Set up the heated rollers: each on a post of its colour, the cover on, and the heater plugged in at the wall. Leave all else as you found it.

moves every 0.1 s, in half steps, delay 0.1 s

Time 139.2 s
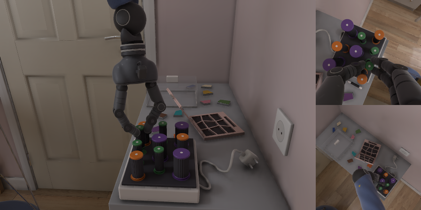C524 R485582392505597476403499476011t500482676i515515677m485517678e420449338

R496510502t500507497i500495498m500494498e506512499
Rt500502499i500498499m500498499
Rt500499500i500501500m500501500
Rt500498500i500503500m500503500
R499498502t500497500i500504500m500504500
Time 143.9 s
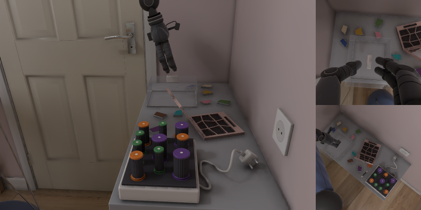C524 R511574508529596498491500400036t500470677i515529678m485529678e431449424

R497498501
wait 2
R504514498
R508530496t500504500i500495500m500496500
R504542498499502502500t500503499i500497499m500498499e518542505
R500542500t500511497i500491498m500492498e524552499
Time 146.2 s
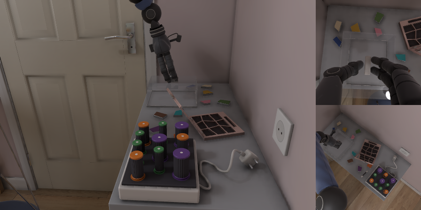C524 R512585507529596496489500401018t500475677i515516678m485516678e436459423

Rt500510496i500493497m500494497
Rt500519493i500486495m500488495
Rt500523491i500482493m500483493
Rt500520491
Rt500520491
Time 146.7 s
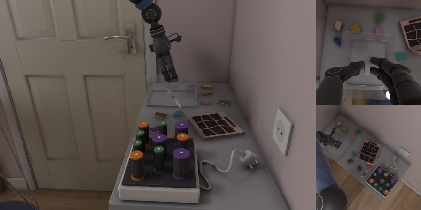C524 R512585508529596497489500401010t500481675i515513677m485513676e436459423

hold
hold
R499472502
R499440502
R498404499500504500500
R495388497500510500500
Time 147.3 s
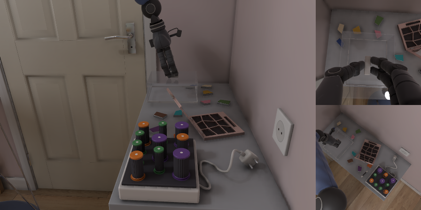C524 R512575507529596497488500401010t500481675i515513677m485514677e433453422

R496382488500518500500
R495388475500526500500
R493402452499530502500
R490418431499532502500
R489440411498534499500
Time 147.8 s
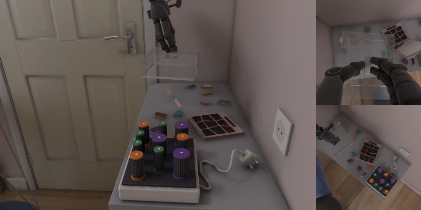C524 R511549498527596491466500406010t500481675i515513677m485514677e427440417

R486460397498536499500e490472446
R485480395499538502500e483466453
R484492396499538502500e485472454
R486498397499538502500e495488449
R485500399499538502500e499496447
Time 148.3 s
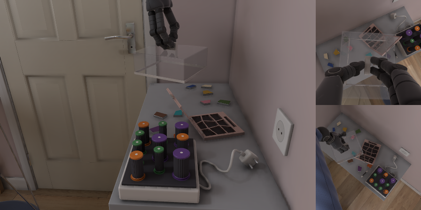C524 R507544470523596482437500422010t500481675i515513677m485514677e423431401

R486498400499540502500e489484459
R485498402497540501500e486482462
R484498404498538499500e495494453
R487498403500538500500e500506445
R488498399499538502500e497506446
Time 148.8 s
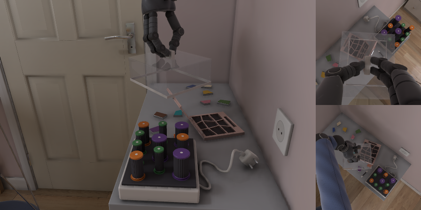C524 R504545443515596475414500449010t500481675i515513677m485514677e421428386

R488498399499538502500e487488461
R486498397497538501500e485486461
R483496395497536501500e489498447
R484498394500536500500e494510436
R486498390500536500500e493510433
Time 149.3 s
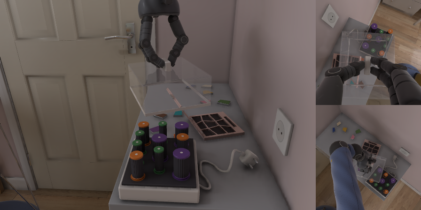C524 R501545415505596472402500481010t500481675i515513677m485514677e417426371

R486500390499532502500e492512435
R486500397499530502500e492514440
R485512409497526501500i500483492m500485494e496520445
R488524427498520499500e501524455
R494534455498512499500
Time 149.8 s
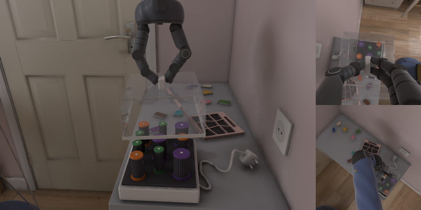C524 R498549389498596471400500507010t500481675i515513677m485514677e414429354

R497534479498508499500
R498520496
hold
R498496503500500500500
hold
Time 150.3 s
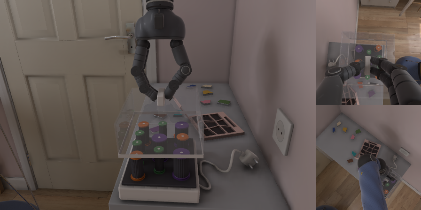C524 R498554385497596471401500510010t500481675i515513677m485514677e415432352

R496498502
R493508503502500501500
R491522503501502503500
R493536503501502503500
R498544503502502501500
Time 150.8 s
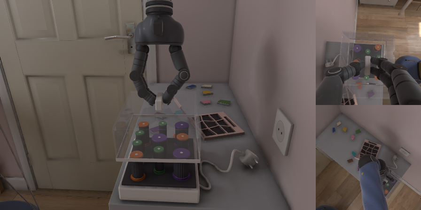C524 R497559386495596472401498511010t500481675i515513677m485514677e417435351

R499548502
R497546501e518528498
R496536502
R496526502
R498516503
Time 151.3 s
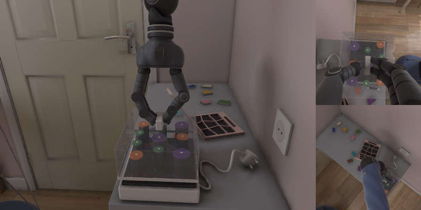C524 R497571386495596472401498512010t500481675i515513677m485514677e421441350

R499512502
R499510502
R499508502
R498506503
R498504503
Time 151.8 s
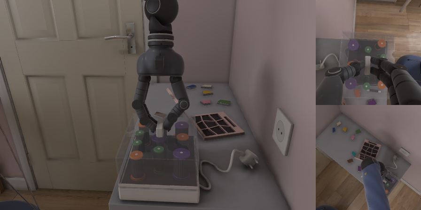C524 R497575386495596472401498512010t500481675i515513677m485514677e422443350

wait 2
R497498501t500515494i500487495m500488496
Rt500505498i500496498m500496498
Rt500499500i500501500m500501500
Rt500498500i500502500m500502500
Rt500497500i500503500m500503500
hold
Rm500503500
R498498503t500501500
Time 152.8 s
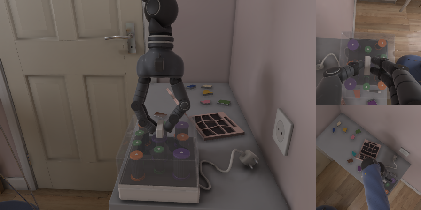C524 R497575385495596472401498512018t500477675i515517677m485516676e422444350

R498496503t500499500i500506500m500508501
R498486503t500496501i500509501m500513502
R499476502t500495501i500509501m500514502
R499480502t500496501m500506501
Ri500503500m500501500
Rm500498500
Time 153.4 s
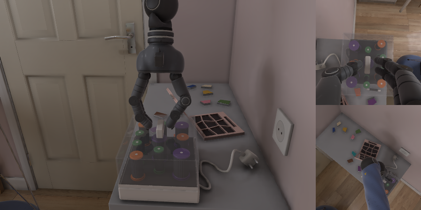C524 R497572386495596472401498512033t500472676i515526678m485529678e421442350

Rt500499500
hold
R496496502
R495494504
R495494504
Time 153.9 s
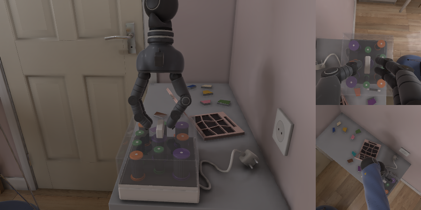C524 R497572386495596472401498512034t500471676i515527678m485528678e421442350

hold
hold
hold
R499468502t500491500i500509500m500508500
R498438503m500509500
R496408502i500508500e477456513
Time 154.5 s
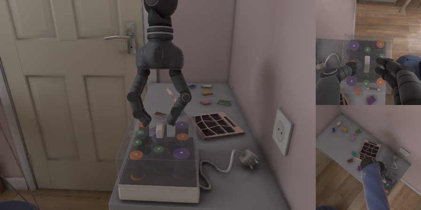C524 R497566386495596472401498512046t500465676i515533678m485533678e419439350

R496396502498504499500t500497500e474450519
R498390503494520491500e468438531
R498396503490540482500e465436542
R499406504488550475500e468444541
R502414504487554472500e470446550
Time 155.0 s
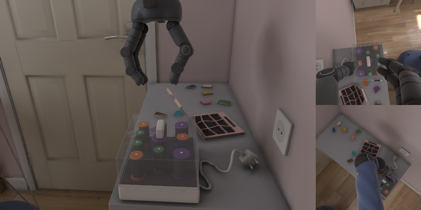C524 R496542386498595469405508530052t500462676i515537678m485537678e411425355

R511422505490554472500e479456551
R521430509491552470500e488470547
R533446512492552468500e497478560
R542458513492552468500e508490565
R552474515493552467500e524510554
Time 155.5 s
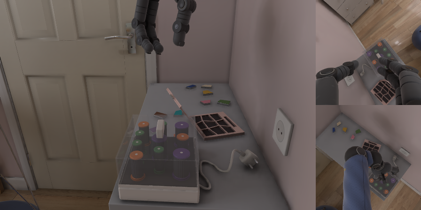C524 R503525387507592460436534569052t500462676i515537678m485537678e405414367

R557492516494550465500
R556508513495550463500
R553514513495548463500
R551518514496548462500
R548520515497548460500
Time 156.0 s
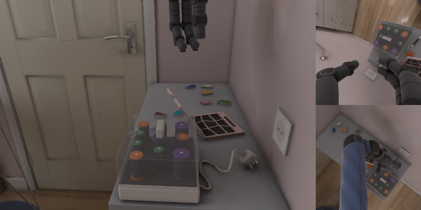C524 R519526391515586451493551586052t500462676i515537678m485537678e414421381

R546524514499546458500e537540531
R546526514500546457500
R546530514501544458500
R544532512502544456500
R540536512502542456500
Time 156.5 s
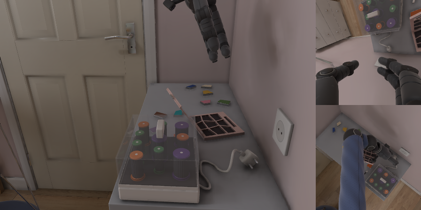C524 R532534393524579443547542578052t500462676i515537678m485537678e423432388

R538538511504542454500
R537544510505542453500e534552525
R532548509506540454500e534554525
R528552511507538452500e532556521
R525556509508538451500
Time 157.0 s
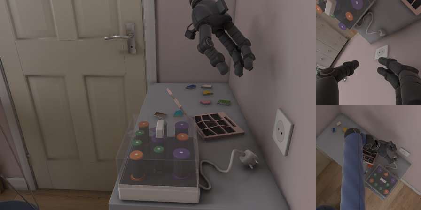C524 R543546396532570437584510553052t500462676i515537678m485537678e431444394

R520562506508538451500
R516566505510536452500
R510572507511534450500
R506576506511534450500e528568516
R499586504511532450500e531578515
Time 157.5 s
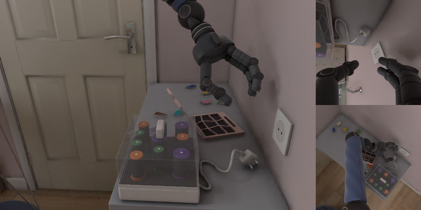C524 R547565397539561431592466522052t500462676i515537678m485537678e439460397

R498592503512528453500e532586506
R497594501508518469500
R497586501
R496568502
R497548501
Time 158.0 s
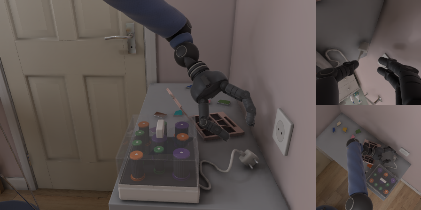C524 R547588397542556429584446507052t500462676i515537678m485537678e445478399

R499524502
hold
hold
R497496501
hold
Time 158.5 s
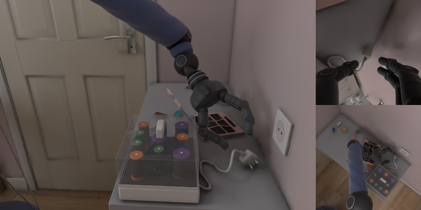C524 R547592397542556429584446507052t500462676i515537678m485537678e445480399

hold
hold
R499498502
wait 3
R504500483499500502500
R511508469498500503500m500499500
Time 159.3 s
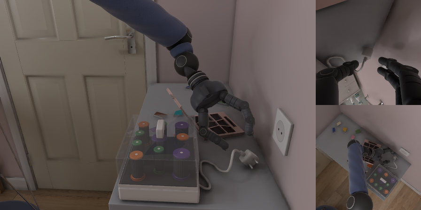C524 R547592396542556429584446507052t500462676i515537678m485537678e445481398

R514524471499498504500t500504499i500497499m500496499
R514536485t500501500i500499500m500499500e508538505
R512536493t500505499i500496499m500496499e507536514
R507526497t500499500i500500501m500501500e508536510
R504510498500500500500e505526503
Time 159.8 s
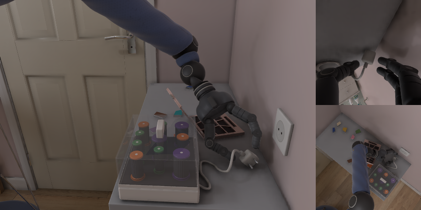C524 R551600391541557429585448508046t500465676i515534677m485534678e447487398

Rt500498501
hold
R496498502t500503501i500495500m500496501
Rt500505500i500494500m500496500
Rt500505500i500494500m500495500
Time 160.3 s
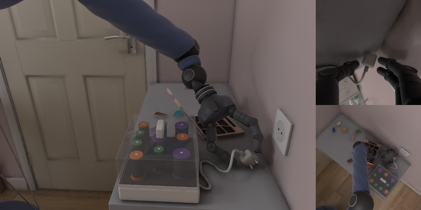C524 R552601390541557429585448508046t500465677i515533678m485534678e447488398

Rt500506500i500494500m500495500
Rt500505500i500499500m500495500
Rt500500499m500495500
Rt500499500m500495500
Rm500495500
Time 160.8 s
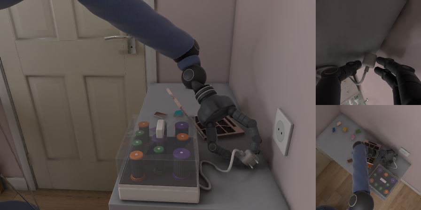C524 R552601390541557429585448508037t500469677i515531679m485526678e447488398

Rm500495500
Rt500514496i500489497m500491497
Rt500527490i500479493m500483493
Rt500536484i500472490m500475489
Ri500472489
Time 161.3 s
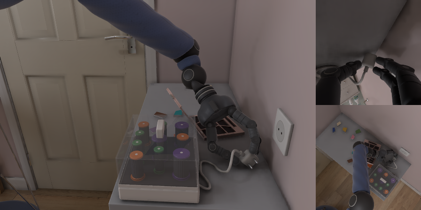C524 R552601390541557429585448508032t500471676i515529678m485523678e447488398

Rt500535484i500470489m500473489
Ri500469488m500472488
Rt500535483m500471488
Rt500536483i500468488
R499492502
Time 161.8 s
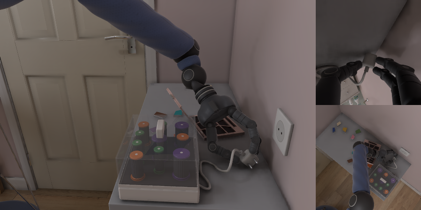C524 R552601390541557429585448508031t500472676i515529678m485523678e447488398

R499468502m500470487
R497446501499498502500
R497442501497488508500
R496456502496478514500
R496466502493472517500
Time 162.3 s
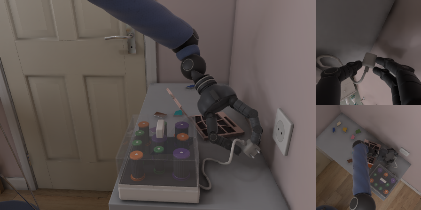C524 R552592390544558432587453516031t500472676i515529678m485523678e445479393

R497472501492470519500e491478451
R499474502492470519500e492484450
R498476499492470519500e492478461
R498476503491470518500e490472472
R497476501489470517500e491484463
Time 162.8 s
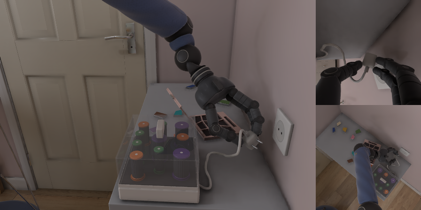C524 R552586390551561440585470543031t500472676i515529678m485523678e442470382

R496478502489470517500e493496452
R497478498487470516500e492494454
R498478499486470515500e491496458
R497480501486470515500e492504454
R496480502484470513500e492510447
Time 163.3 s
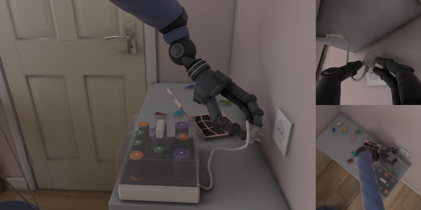C524 R552581390558562448573488567031t500472676i515529678m485523678e439466370

R497478501484470513500e491512444
R497480501483470511500e492516447
R499478502482470510500e490514450
R498478503482470510500e489504459
R497476501482470510500e487500458
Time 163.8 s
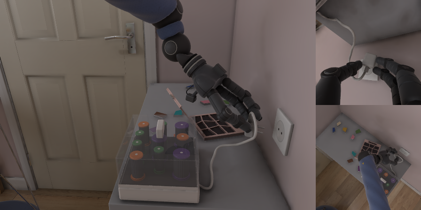C524 R552577390565561455552507585031t500472676i515529678m485523678e436467357

R497476501481470507500e487510451
R498478499480470506500e487522444
R500478500480470506500e486520445
R502474501481470504500
R506470502484474502500
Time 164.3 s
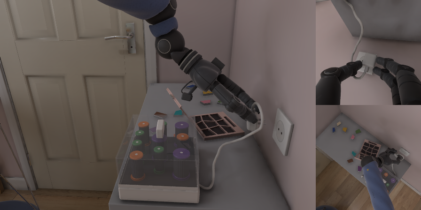C524 R552571390573558463527525593031t500472676i515529678m485523678e432468344

R508472503487480501500e488504471
R506482502493488500500e494514477
R502492501
hold
hold
